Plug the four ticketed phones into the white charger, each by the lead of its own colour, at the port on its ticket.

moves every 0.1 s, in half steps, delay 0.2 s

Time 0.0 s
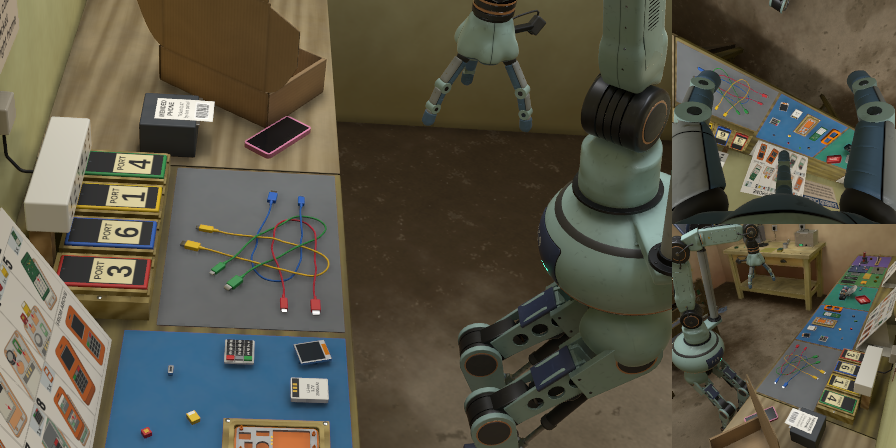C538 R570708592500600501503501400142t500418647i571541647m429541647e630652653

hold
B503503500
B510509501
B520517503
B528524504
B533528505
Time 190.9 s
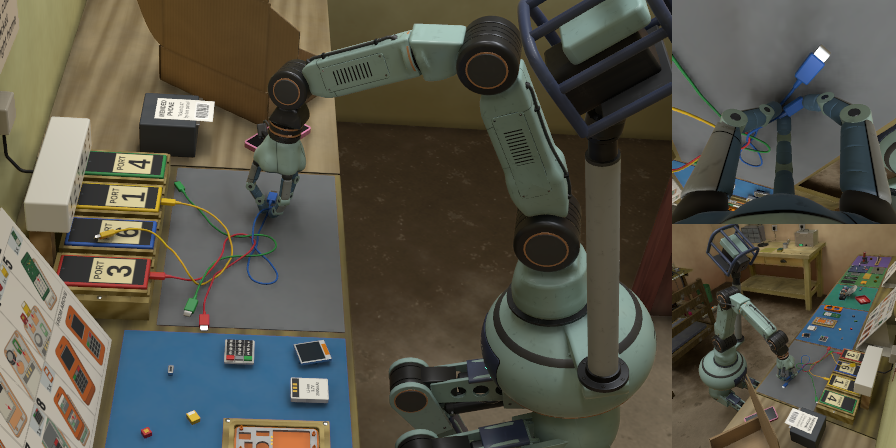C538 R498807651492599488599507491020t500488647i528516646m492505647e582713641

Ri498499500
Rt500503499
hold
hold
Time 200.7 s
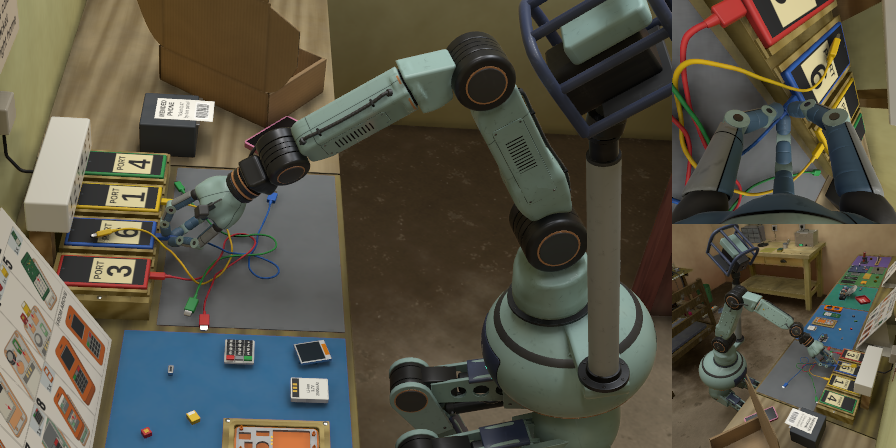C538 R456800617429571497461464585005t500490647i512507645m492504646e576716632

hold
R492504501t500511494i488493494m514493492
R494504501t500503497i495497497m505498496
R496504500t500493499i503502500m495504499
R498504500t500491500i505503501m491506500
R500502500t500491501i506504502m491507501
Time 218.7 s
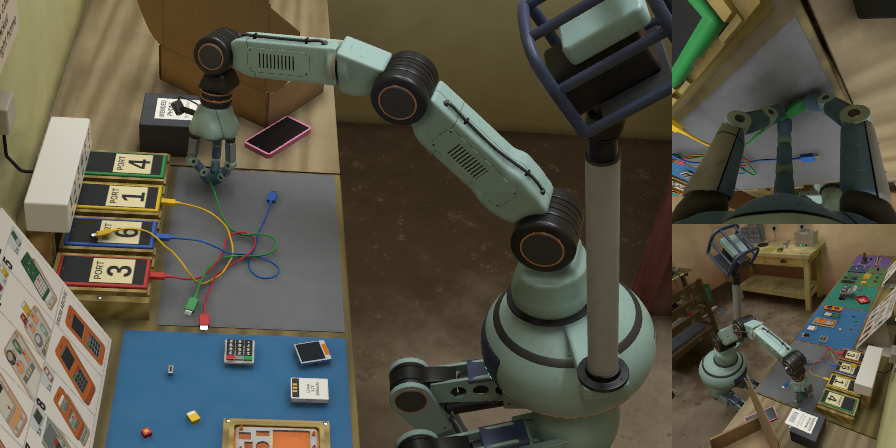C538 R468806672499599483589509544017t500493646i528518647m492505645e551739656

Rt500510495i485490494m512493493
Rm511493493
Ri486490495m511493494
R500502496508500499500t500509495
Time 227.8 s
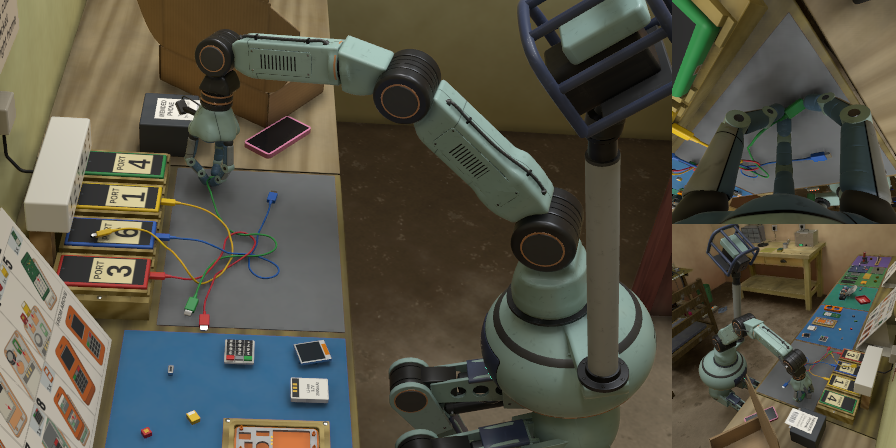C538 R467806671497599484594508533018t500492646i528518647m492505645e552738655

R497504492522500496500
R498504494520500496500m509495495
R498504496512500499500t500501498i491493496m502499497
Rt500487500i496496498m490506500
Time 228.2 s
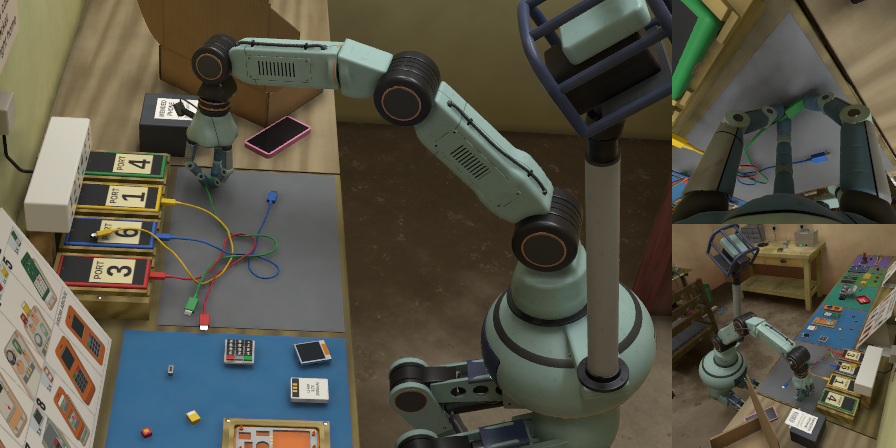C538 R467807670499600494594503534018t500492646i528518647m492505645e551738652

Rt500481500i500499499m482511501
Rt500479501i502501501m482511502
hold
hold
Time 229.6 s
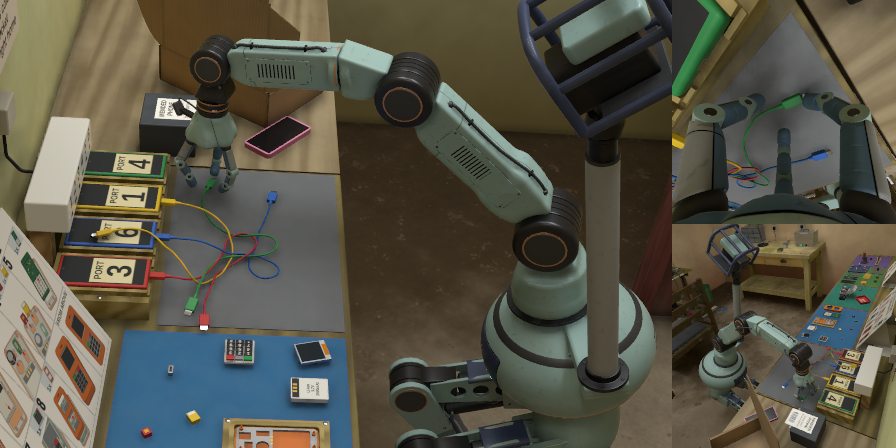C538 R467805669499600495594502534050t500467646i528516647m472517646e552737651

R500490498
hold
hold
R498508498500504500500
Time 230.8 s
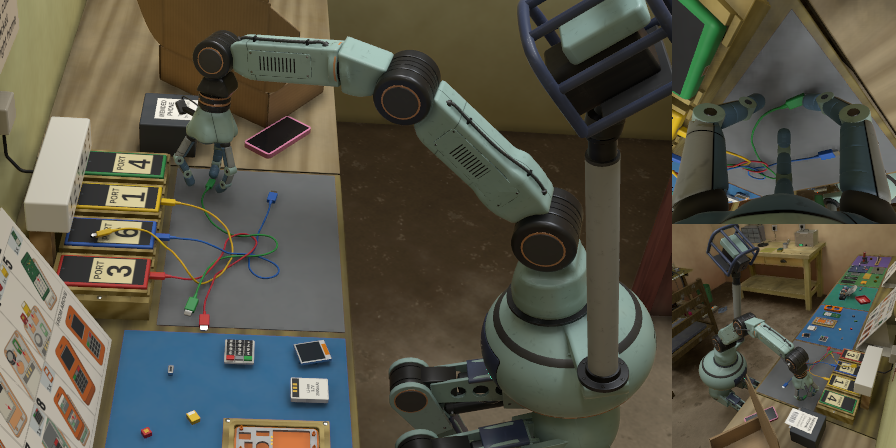C538 R466806669497599486596507528050t500467646i528516647m472517646e552738653

R500506504
R500506502
R500506500
R500506498
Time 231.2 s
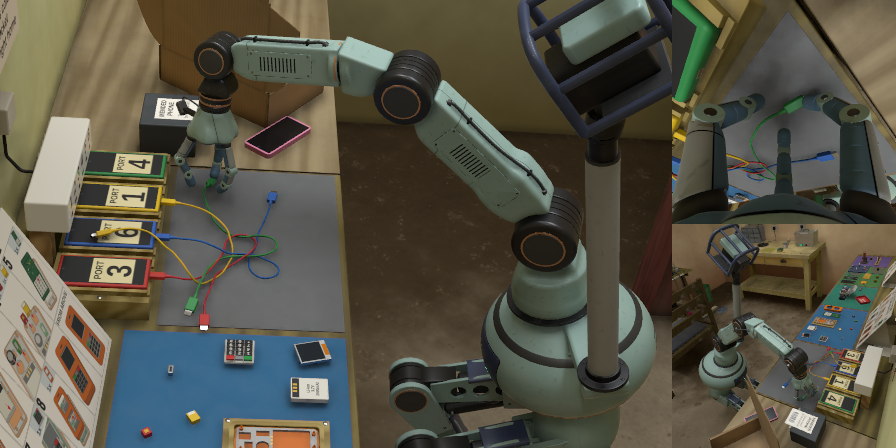C538 R467806670497599486596507528049t500467646i528516646m472517646e552738654

R500506498
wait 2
Rt500505500m504498500
hold
Rt500505500m504498500
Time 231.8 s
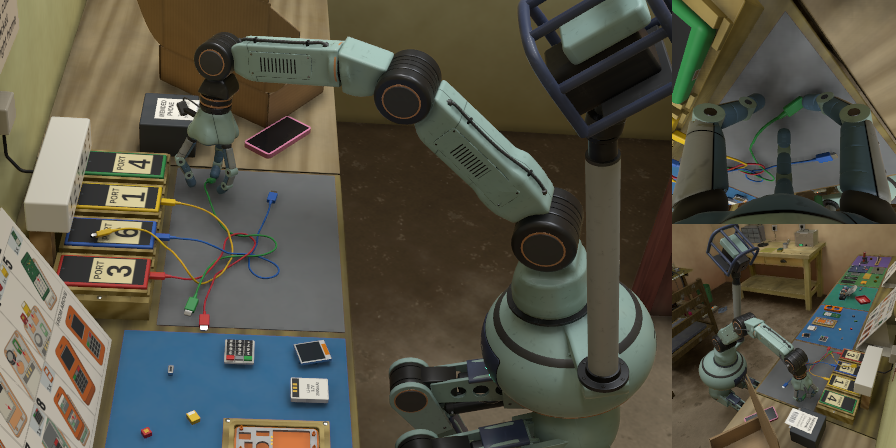C538 R467807670497599487596507528049t500467646i528516646m472517646e552738654

Rt500505500m504497500
Rt500505500m504497500
Rt500505500m504497500
Rt500505500m504498500
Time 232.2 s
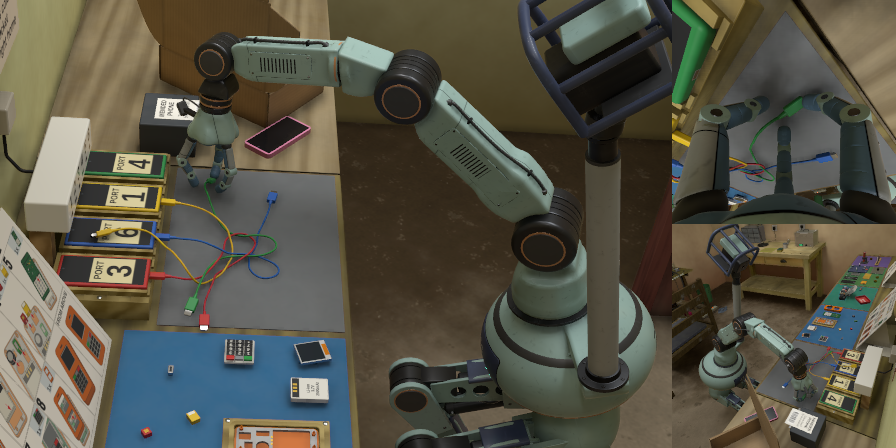C538 R467807670497599487596507528041t500473646i528516646m476514647e552738654

Rt500505500m504498500
Rt500505500m504498500
Rt500505500m504498500
Rt500505500m504498500
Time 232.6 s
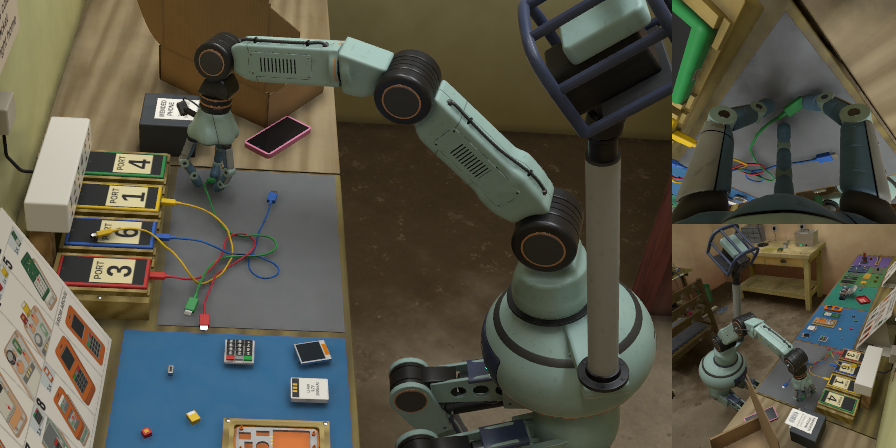C538 R467807670497599487596507528033t500480646i528516646m481511647e552738654

Rt500505500m504498500
Rt500505500m504497500
Rt500505500m504497500
Rt500505500m505497500
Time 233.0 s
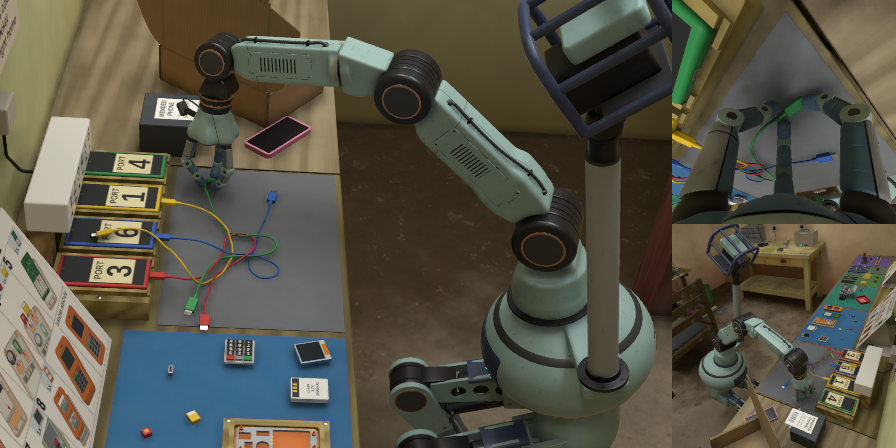C538 R467807670497599487596507528026t500486647i528516646m485509647e552738654

Rt500500499m505498500
Rt500499500m505498500
Rm505497500
Rt500502499i499499500m503498498
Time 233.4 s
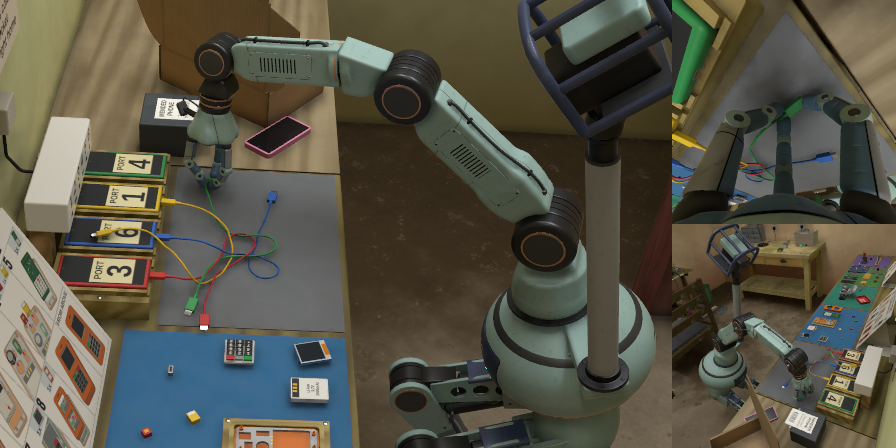C538 R467807670497599487596507528020t500490647i528516646m490506647e552738654

hold
Rt500503499i498499500
Rt500503499
hold
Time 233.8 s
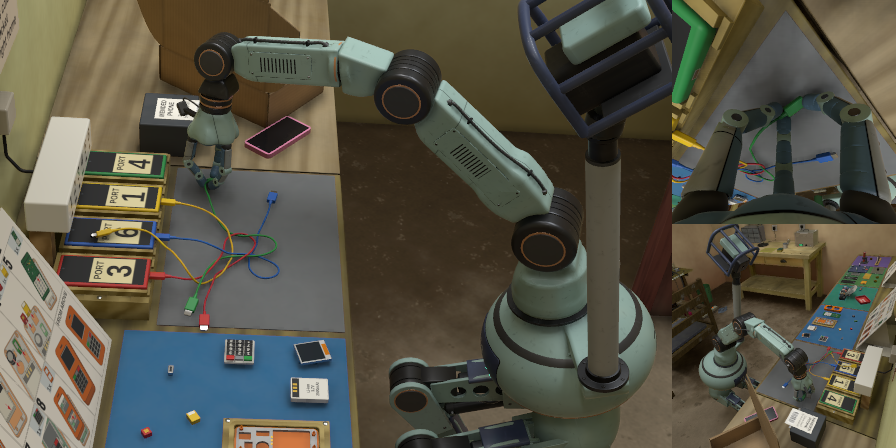C538 R467807670497599487596507528019t500489647i528516646m492505647e552738654

hold
R498504498t500505498i494497499m507496497
R498502498t500508496i490494497m511494494
R500498498t500509496i489494497m512493493
R500496498
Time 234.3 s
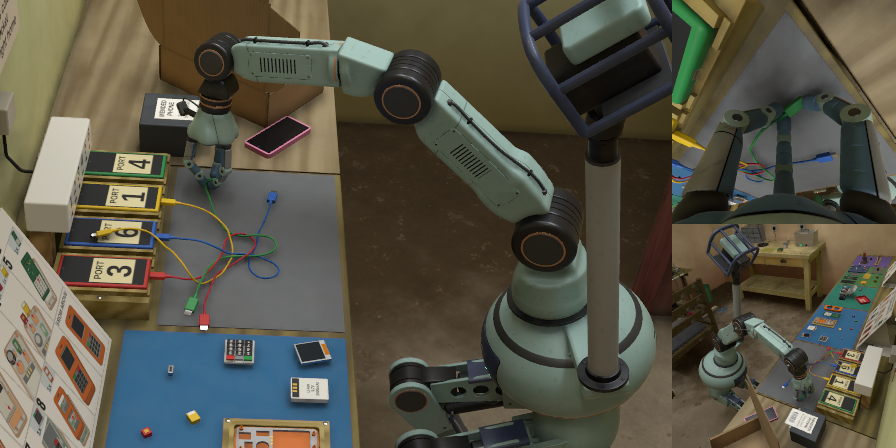C538 R467807670497599487596507528018t500490646i528516646m492505647e552738654

Rt500508496
Rt500505497i494497498m507495495
hold
hold
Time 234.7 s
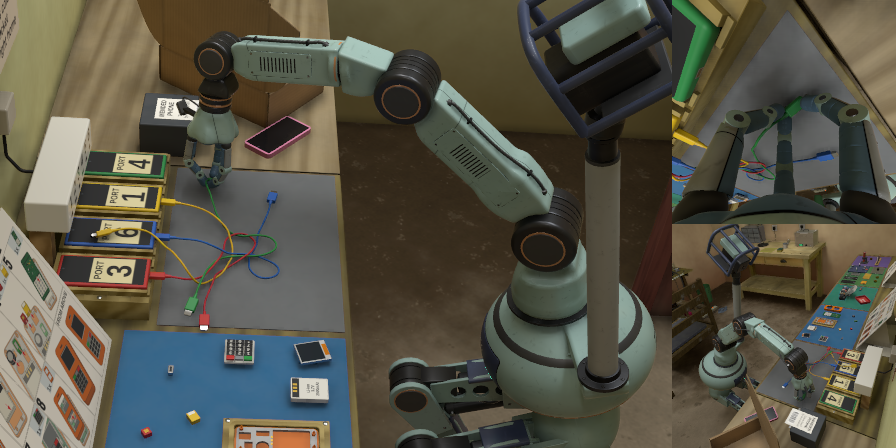C538 R467806670497599486596507528015t500492646i526515646m493505646e552738654

R500494500500496500500
R500488500500490502500
R500482502500478504500
R500476502502464506500
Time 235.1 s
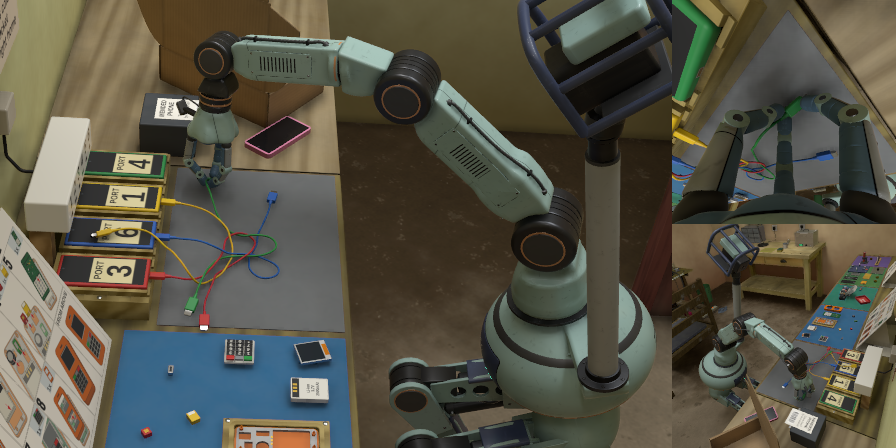C538 R467806670497599486595507529015t500492646i526515646m493505646e552738654

R500478500503452508500
R502482500503444510500
R502488500505440514500
R500492500507442517500t500507497i492496498m509494495
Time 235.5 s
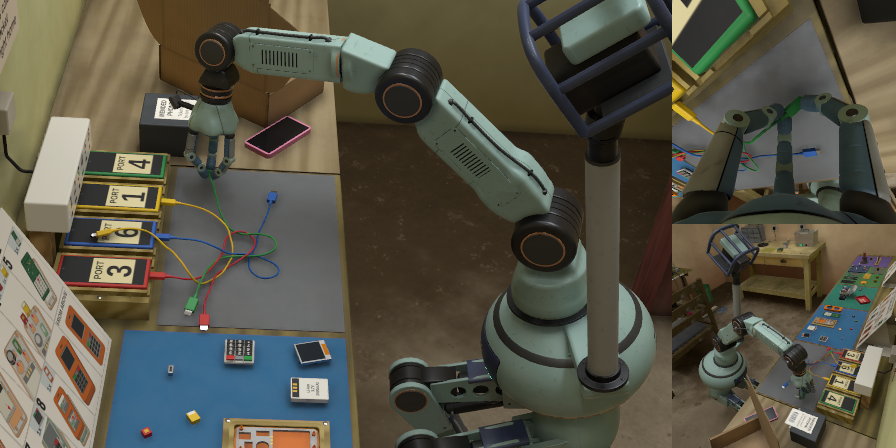C538 R467801670496599486584511552015t500492646i526515646m493505646e552737654

R500492500510442521500t500508497i491495497m510493494
R502494500510444523500m511493494
R502496498512446525500t500508496
R500498498514448527500i490494497
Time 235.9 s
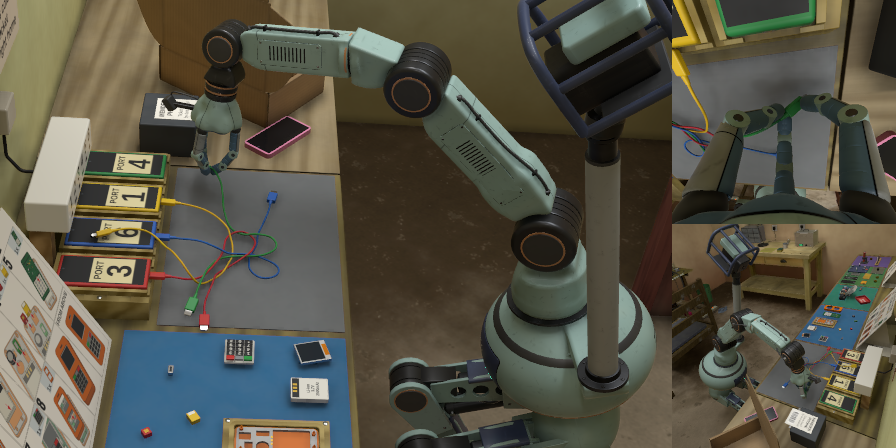C538 R467799670489599488551515584015t500492646i525515646m493505646e556732652

R500500498518448529500t500505498i494496498m508494496
R498502498520448528500t500506497i492495497m509494495
R498502496522450528500i493496497m508494495
R496504496524452528500i492495497m509494494
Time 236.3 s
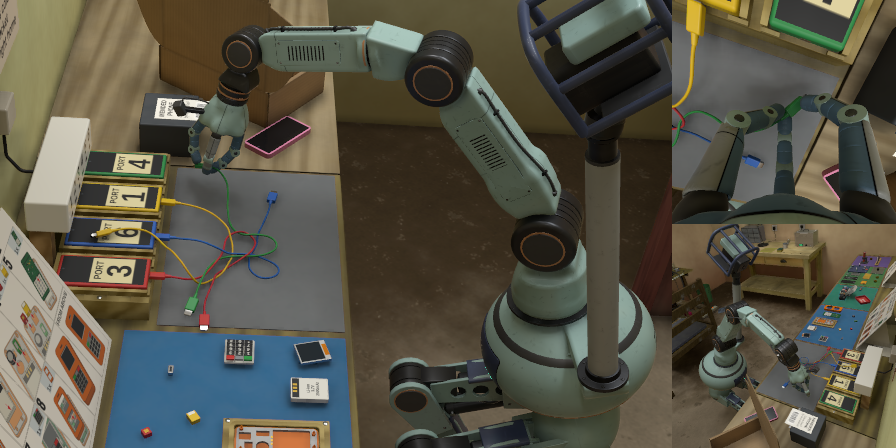C538 R466799670474596492511511599015t500492646i525515646m493505647e565724649

R492506497527452530500t500506497i493496498m508494495
R486508497526456528500
R482510498524462524500
R478512498520472520500
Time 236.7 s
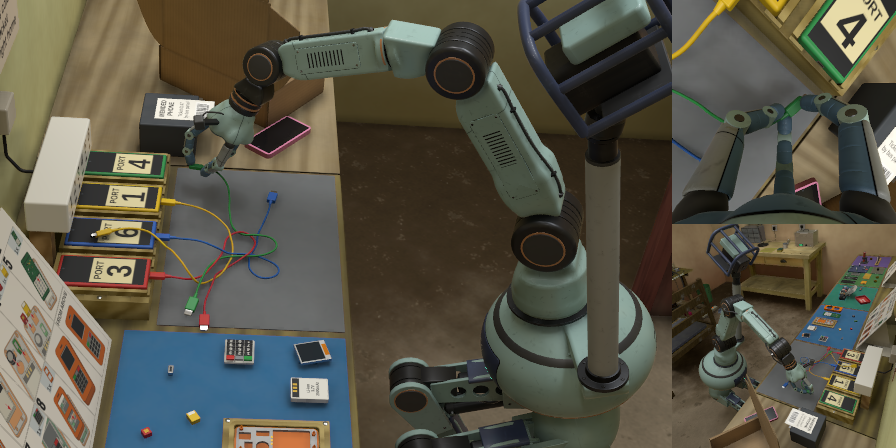C538 R465800669456590495473492596015t500492646i525515646m493505646e572719646

R480510500513484513500
R484506499507492507500
R492504499
hold
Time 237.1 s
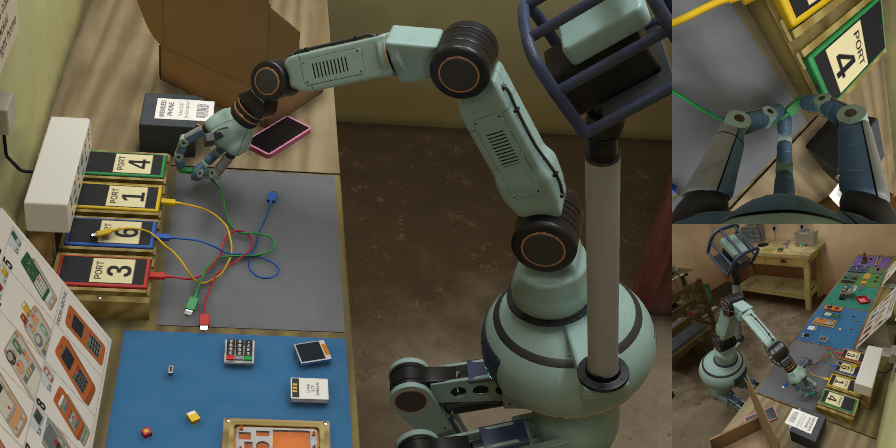C538 R460802669444583497456473585015t500492646i525515646m493505646e572718646

R500500500
hold
R498500500500498500500
R496498500
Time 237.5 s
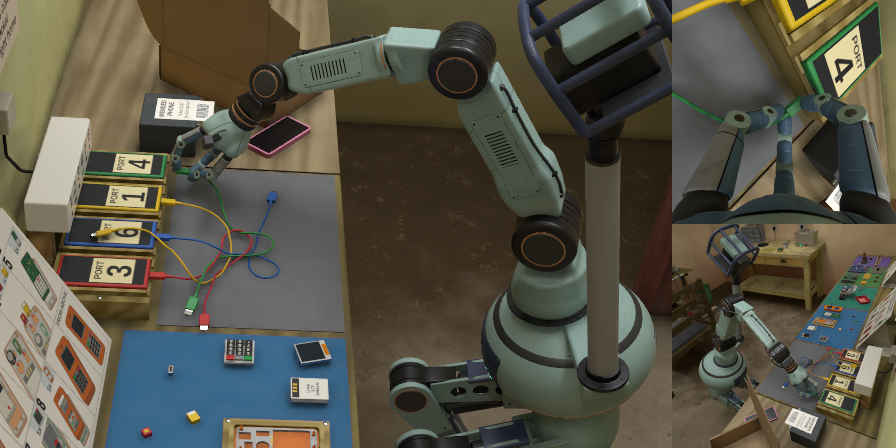C538 R459802668443582497455471585015t500492646i525515646m493505646e572719646

R494498501
R492498499
R490500499
R490500499
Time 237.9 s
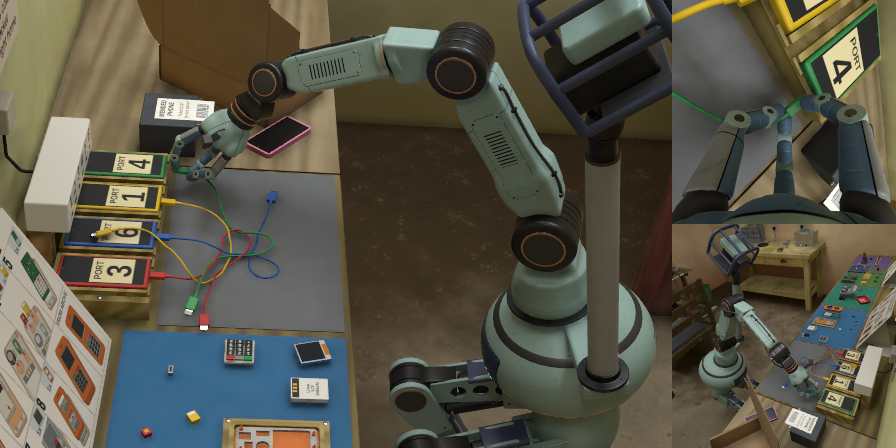C538 R458802668443582497454471584015t500492646i525515646m493505646e571719646

R492500499
R494500499
R494500501
R494500501
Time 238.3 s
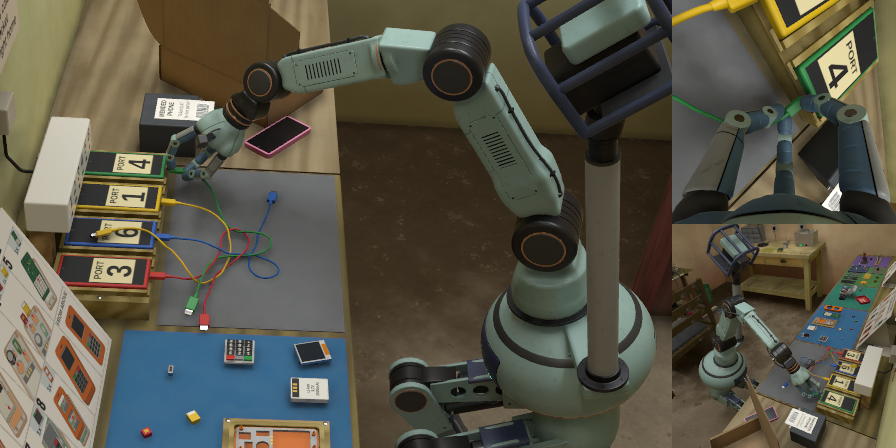C538 R456802668443582497454471584015t500492646i525515646m493505646e570720646

R494500501
R494500499t500508496i492496497m510494494
R500500500t500509496i491495497m512494494
hold
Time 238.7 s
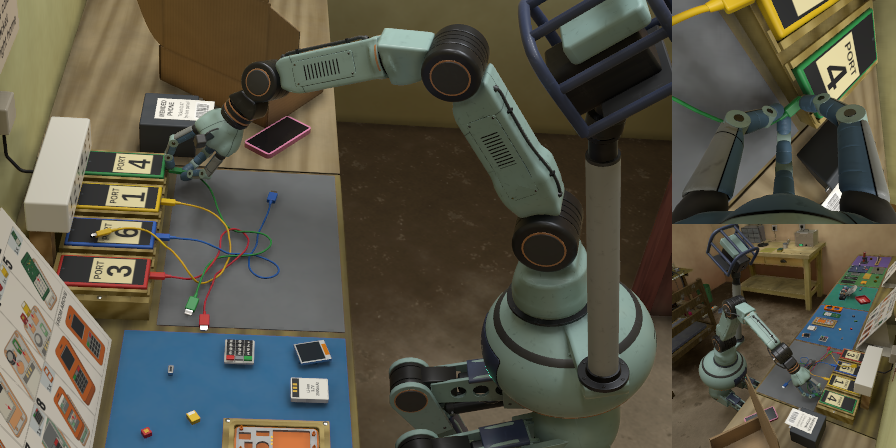C538 R456802668443582497454471584014t500491646i525514646m493504647e569720647

Ri491495496
Rm512493493
hold
hold
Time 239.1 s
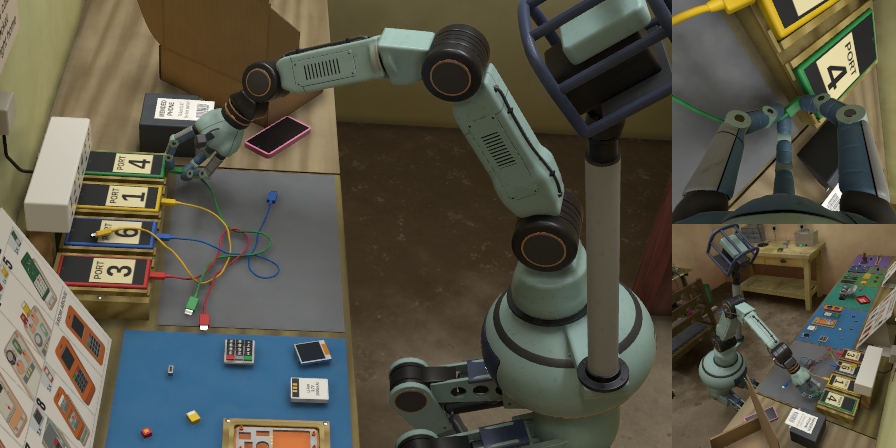C538 R456802668443582497454471584014t500492647i525514646m493504647e569720646

Rt500510495i490494496
R498500498
R496500498
hold
R492500501
hold
R490500499
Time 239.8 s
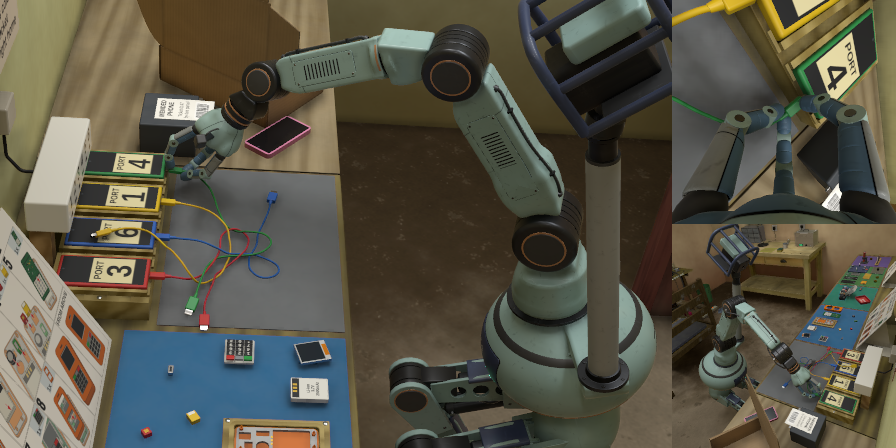C538 R456802668443582497454471584014t500492646i525514646m493504647e569720646

hold
R498502500500500500500
R498500500
hold
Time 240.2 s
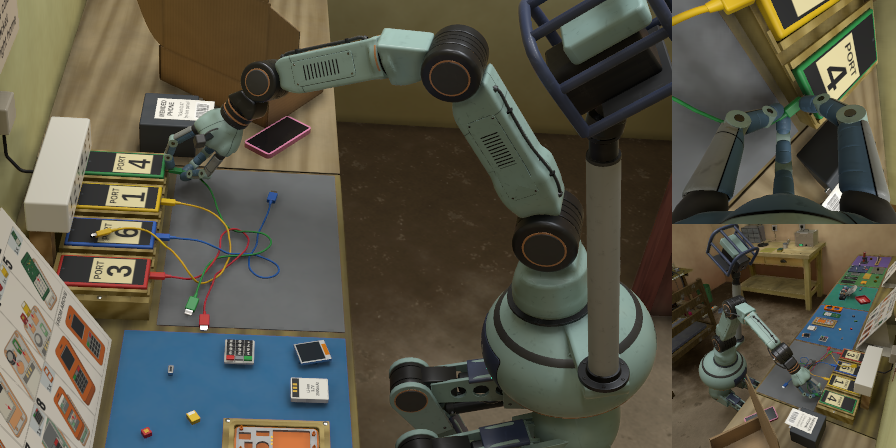C538 R455802668443582497454471584014t500491647i524514646m492504647e569721647

hold
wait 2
R500500500
hold
R502500500
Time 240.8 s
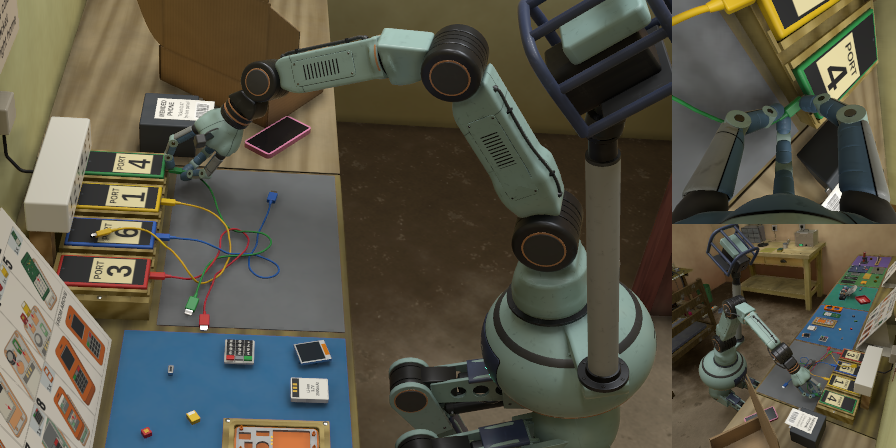C538 R456802668443582497454471584014t500492647i525514646m493504647e569720647

R504500502t500508496i491495497m511494494
Ri492495497m510494494
Rt500506497i493496497m509494495
hold
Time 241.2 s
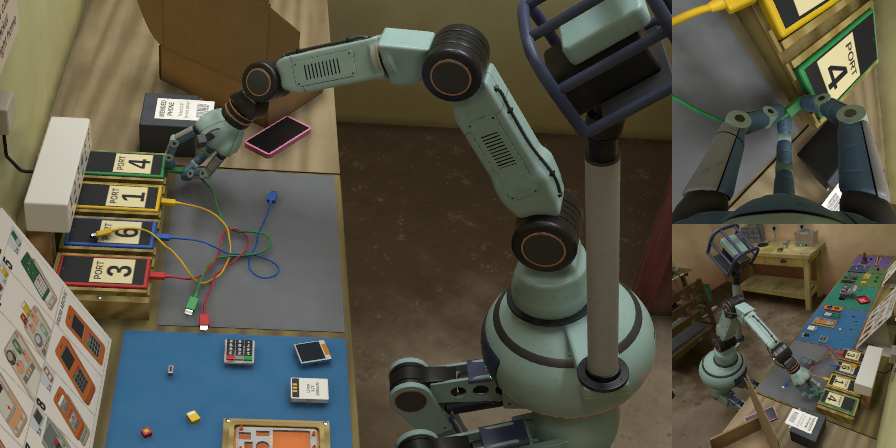C538 R456802668443582497454471584014t500492646i525515646m493505647e570720646

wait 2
R498500500
R496500500
R494500499
R494500499
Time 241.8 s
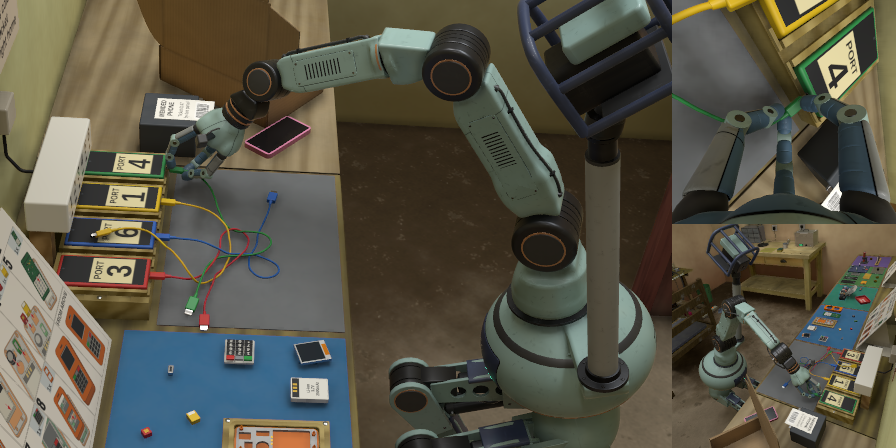C538 R456802668443582497454471584014t500492646i525515646m493505647e570720646

R494500501
hold
R496500500t500508496i492495497m511494494
R494500499t500509496i490494497m512493493
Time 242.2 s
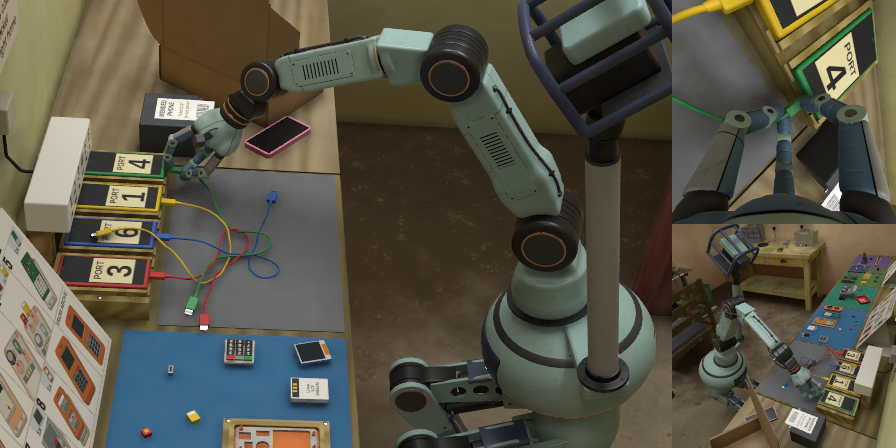C538 R455802668443582497454471584014t500492646i525515646m493504647e569721647

Ri490494496
Rt500509495
R500502500
hold
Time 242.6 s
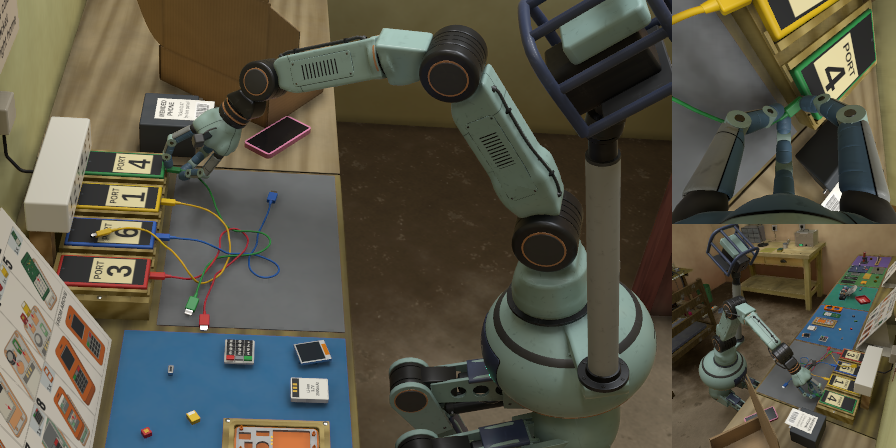C538 R455802668443582497454471584014t500492647i525515646m493504647e568721647

hold
hold
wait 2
R498500500500500498500t500506497i493495497m509495495
R498498500499500494500
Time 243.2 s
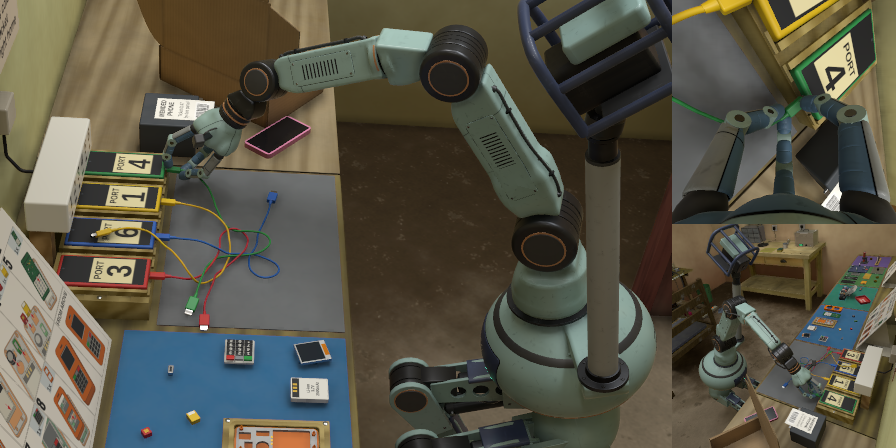C538 R455802668443582497454471584014t500492646i525515646m493504647e569721647

R496496498501500490500
R496496498501500486500t500508497i492495497m510494494
R496496498501500486500t500507497
R494496501501500486500t500508496m511494494
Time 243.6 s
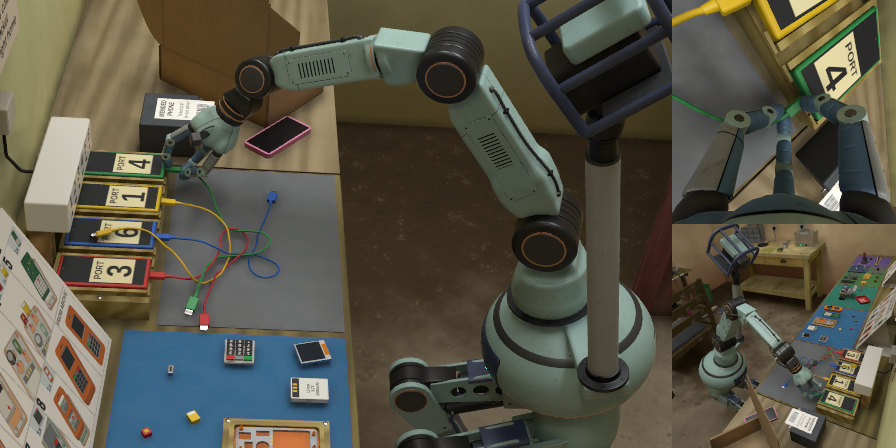C538 R455801668447585497453474584014t500492646i525515646m493504647e567722647

R492496501501500490500t500509495i491494496m512493493
R490498501501500494500i490494496
R490500501t500510495
hold
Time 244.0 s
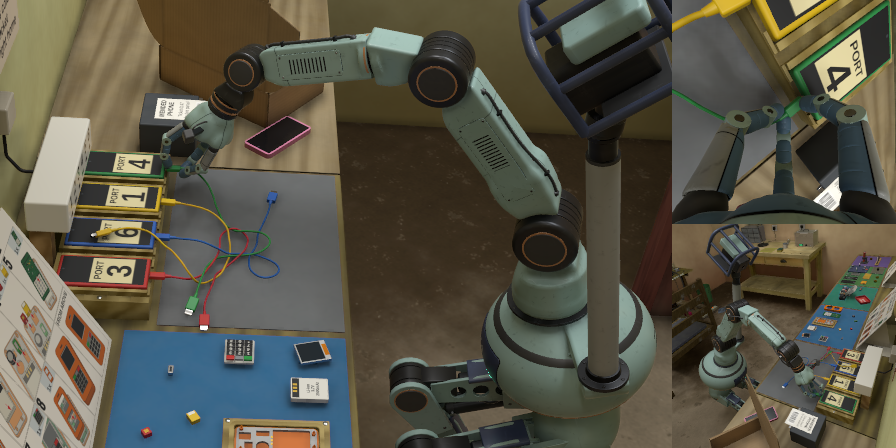C538 R455800669455589498451477584014t500492647i524514646m493503647e564724648

R492500499
hold
hold
hold
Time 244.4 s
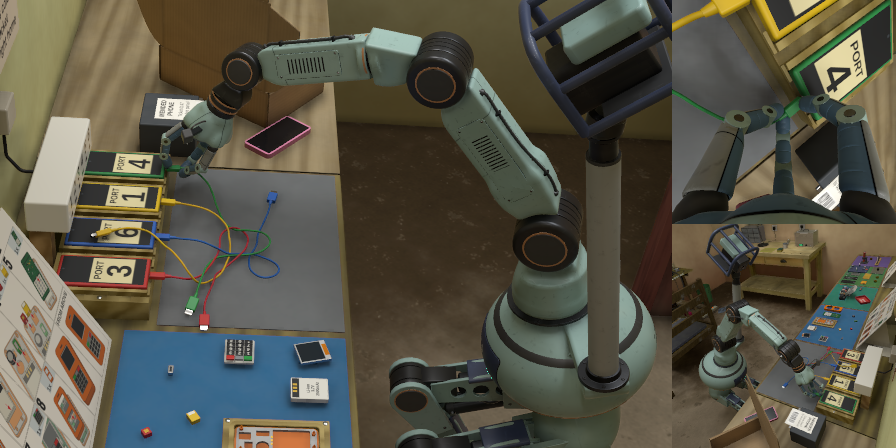C538 R454800668456590498450478584014t500491647i524514646m492503647e563725648

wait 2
Ri490494496m513494492
R490500501t500515492i485491493m518491488
R488500501i484490493m519490487
hold
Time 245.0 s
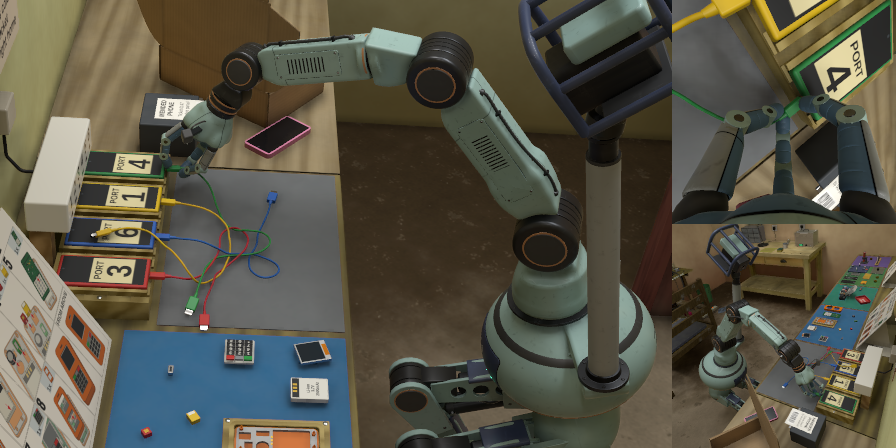C538 R454800668456590498450478584014t500491647i524514646m492503647e563725648

R486502501
hold
hold
hold
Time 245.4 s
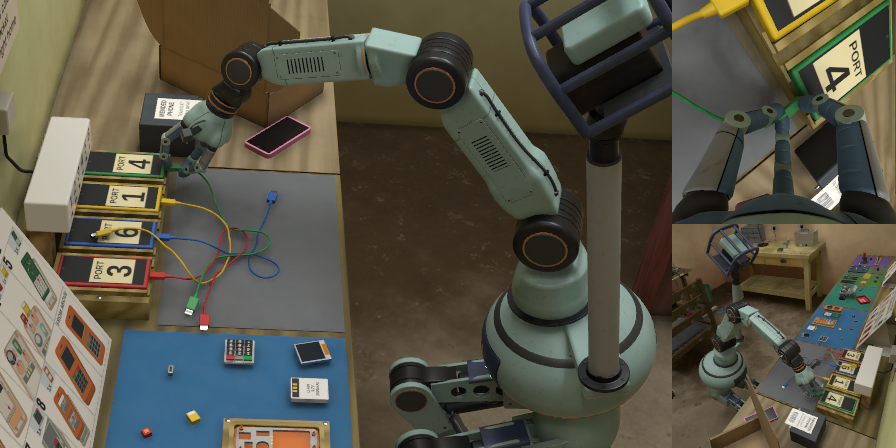C538 R454800669456590498450478584013t500491647i524513646m493501646e563725648

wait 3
R490502501i485492493m517493489
R494504501t500514493i486493494m516493491
R496504500498500502500t500509495i487493495m511496493
R498502498499500506500t500499498i489494498m500502498
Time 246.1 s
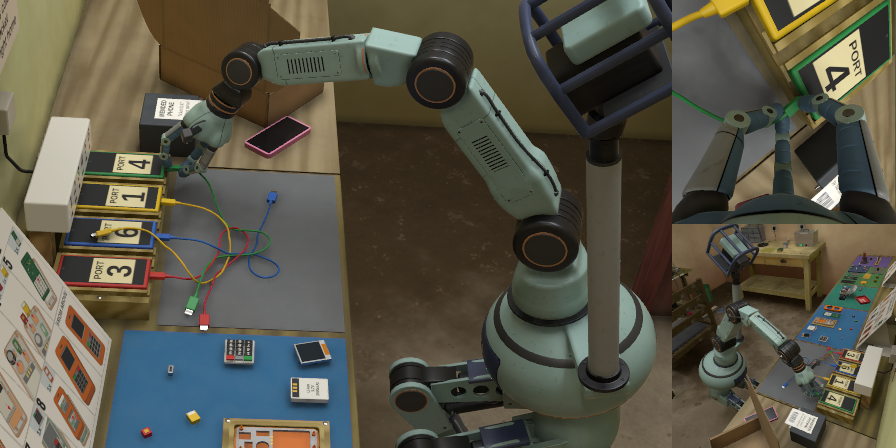C538 R454800669456590498450478584012t500491647i524513646m493501646e563725648

R498502498499500516500t500493500i490495500m493506501
R500502498498500526500t500492500m492507501
R502504500499500530500t500493501i490494499m493507502
R504502500499500530500i490494498m497503501
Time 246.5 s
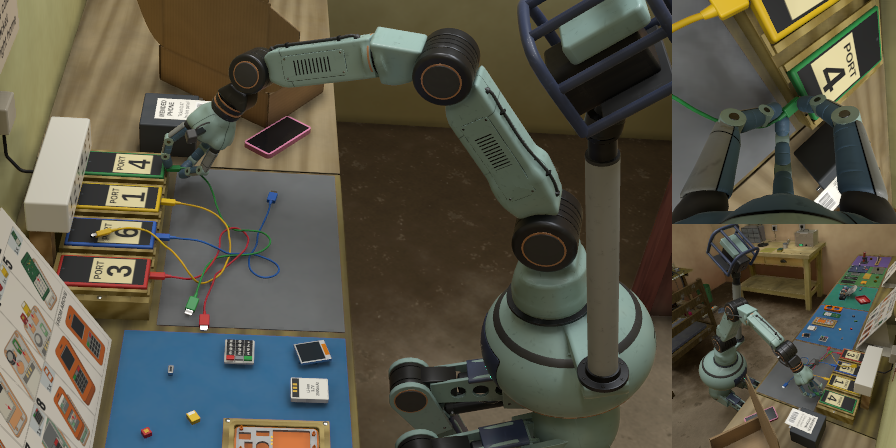C538 R454800668448585497452474584017t500487646i521512648m489504646e566723647

R506500499498500526500i491494497
R506500503500500518500t500505500i494496497m505497500
R504502504499502510500i500499499
R502502502t500505500i502501501m505497500
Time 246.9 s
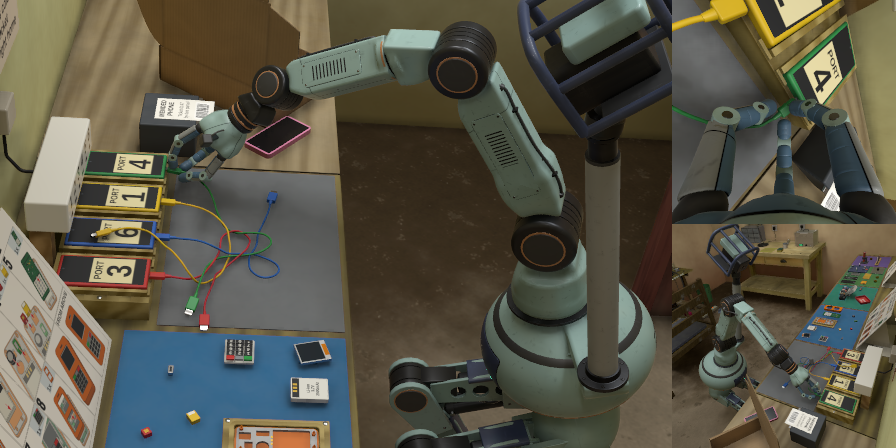C538 R455800668431573496459465584017t500482647i512507647m485509647e572718646

R502500500500500500500t500499500i502501501m505497500
R502500500t500500499i500501500m501499499
Rt500505498i495497498m505497497
Rt500507498
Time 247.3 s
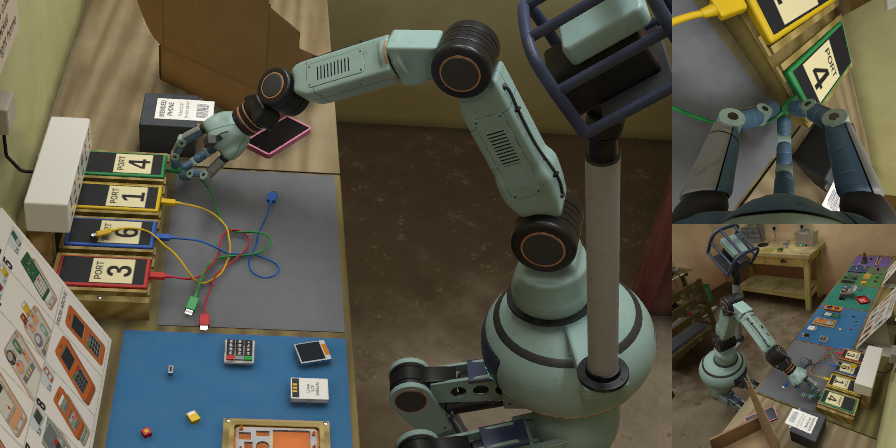C538 R455800669429571496460465585011t500485647i513507647m490506648e573718646

Rt500505498i496497498m504497497
Rt500505498i495497497m506496497
Rt500506497i494496496m507496496
R498500500i494496497
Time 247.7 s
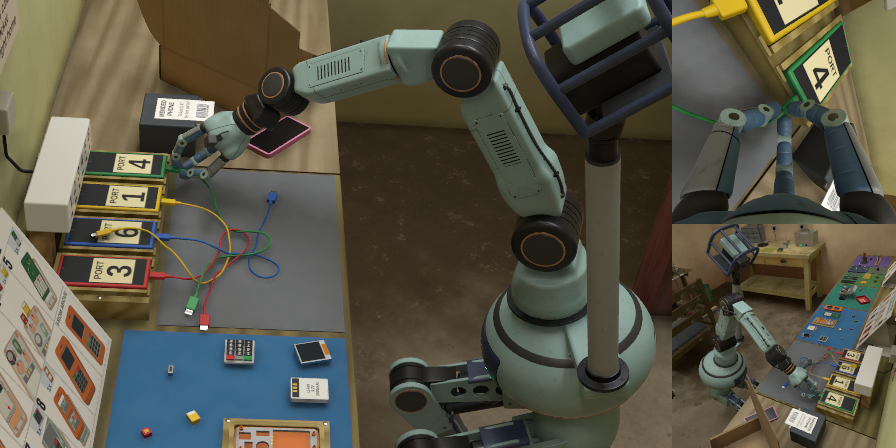C538 R455800669429571496460465585008t500487646i511507646m491506646e573718646

R496498500
R492500499t500505498
R490500499
R490500501
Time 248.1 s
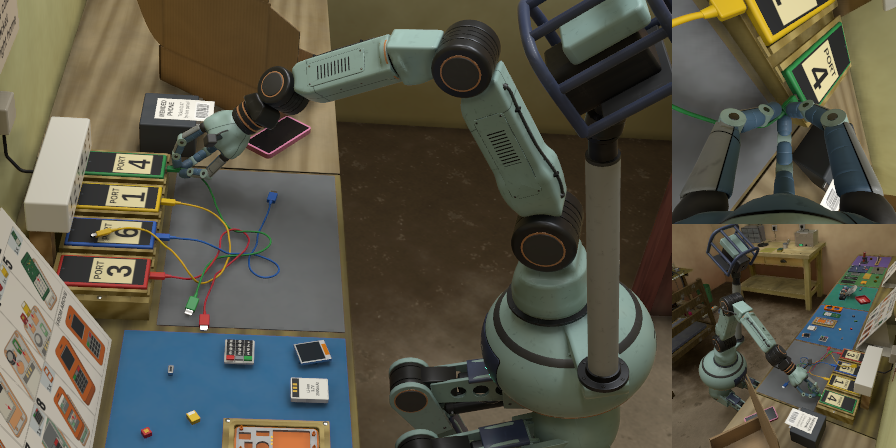C538 R455800669429571496460464585006t500488646i510506645m492505646e573718646

R492500501
hold
hold
Rt500504498i497499498m505497497
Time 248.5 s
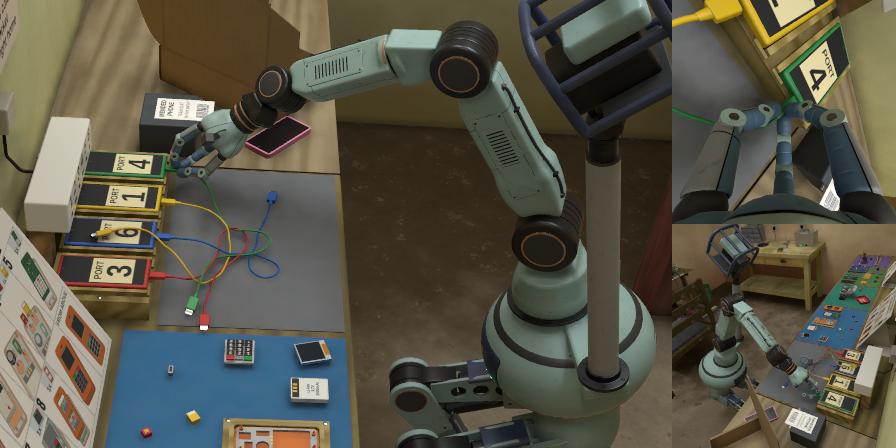C538 R454799669430571496460465585006t500488646i509505645m491505646e572718646

R496502500t500500499i501501500m500500499
Rt500495500i506504501m494504500
R498502500t500493501i507505502m492505501
R500500500t500493501i506504502m492505501
R504498500m496502501
Rt500499500
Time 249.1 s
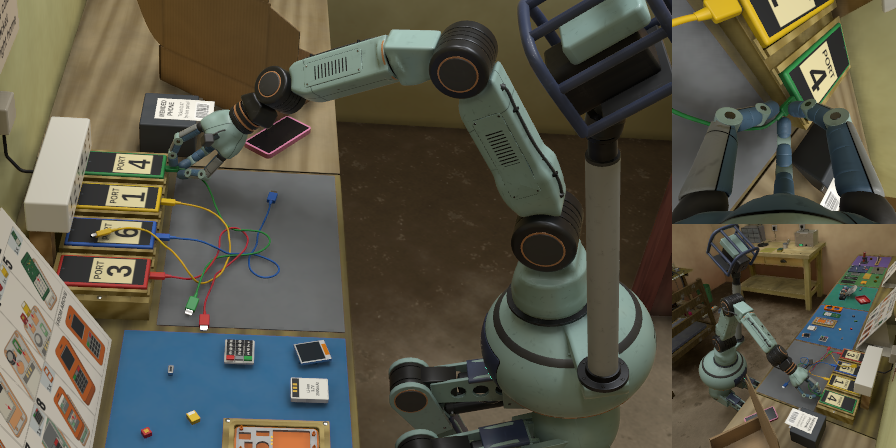C538 R454800669430571496460465585016t500483646i514508646m487508646e572718646

hold
hold
R502494498
R507486493
